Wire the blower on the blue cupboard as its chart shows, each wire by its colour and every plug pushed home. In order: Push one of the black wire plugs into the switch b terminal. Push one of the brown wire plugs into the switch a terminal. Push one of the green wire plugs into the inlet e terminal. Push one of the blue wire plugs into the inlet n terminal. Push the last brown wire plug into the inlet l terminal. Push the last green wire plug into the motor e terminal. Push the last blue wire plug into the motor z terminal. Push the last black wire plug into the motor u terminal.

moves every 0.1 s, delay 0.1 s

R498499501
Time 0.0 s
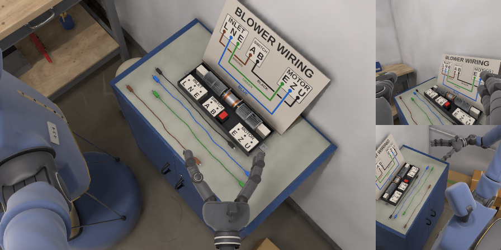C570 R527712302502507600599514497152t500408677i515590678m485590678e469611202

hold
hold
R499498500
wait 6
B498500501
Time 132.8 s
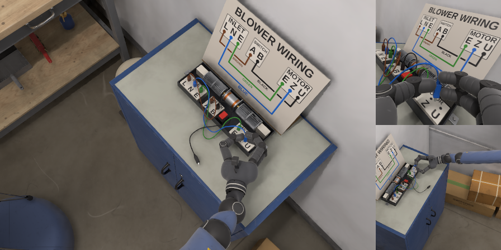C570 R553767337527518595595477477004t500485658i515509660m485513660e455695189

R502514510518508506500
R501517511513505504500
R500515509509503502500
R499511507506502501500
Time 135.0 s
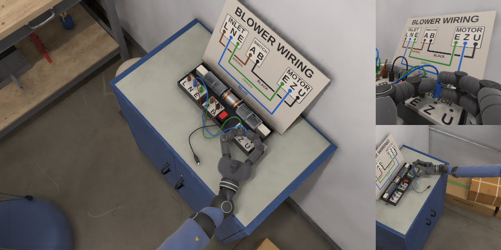C570 R555776343536496593593494464004t500485659i515508660m485514661e447719202

R499502503498500497500
R499502501
R498502501
R498501500
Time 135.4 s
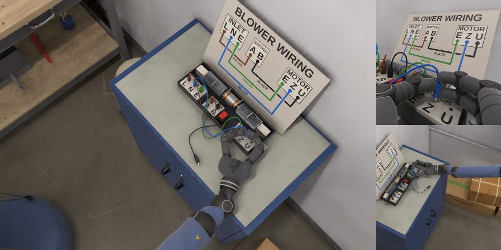C570 R556777344536497593593490464004t500485659i515508660m485514661e448719204

R498500500
Rt500504498
Rt500505498i500496498m500495498
Ri500495498
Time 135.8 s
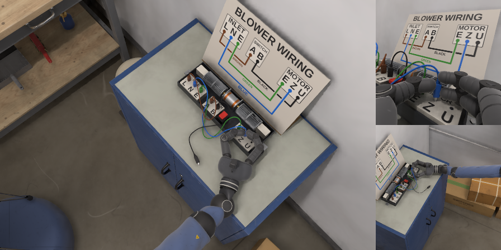C570 R556778344536497593593490464004t500485659i515508660m485514661e447720204

R498500500t500506497i500494497m500494497
R498502499t500511494i500491495m500490495
R498504499t500514492i500488493m500487493
R498507499
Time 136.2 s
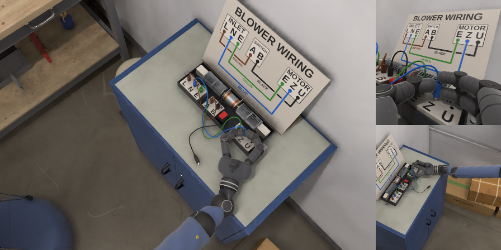C570 R556778344536497593593490464003t500486658i515508660m485513661e447720205

R498509499t500514492i500488493
R498511498m500487493
R498511498
R498508499t500514491i500487493
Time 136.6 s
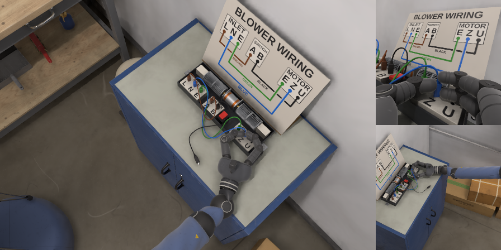C570 R556780344536497593593489464002t500486659i515508660m485513661e447721206

hold
R498508499
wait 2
R498506499t500511494i500490495m500489495
R498504499t500508495i500492496m500492496
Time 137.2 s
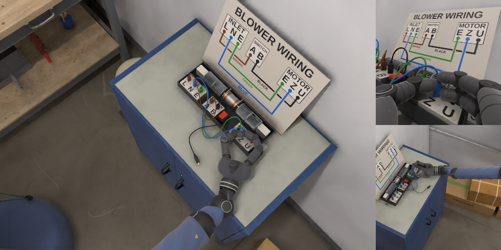C570 R556780344536497593593489464002t500486659i515508660m485513661e447722207

R498501499t500506497i500494497m500493497
R498498500t500505497i500495498m500494497
R498497500t500504498i500496498m500495497
R498495500m500496498
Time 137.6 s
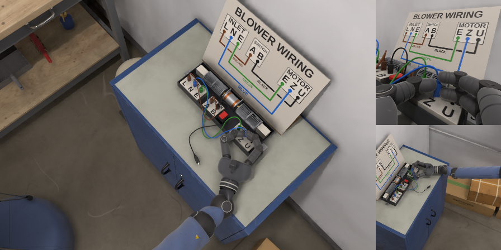C570 R556780344536497593593490464003t500485659i515508660m485513661e447721206

Rt500503499i500497499
Rm500496498
hold
Rt500503499
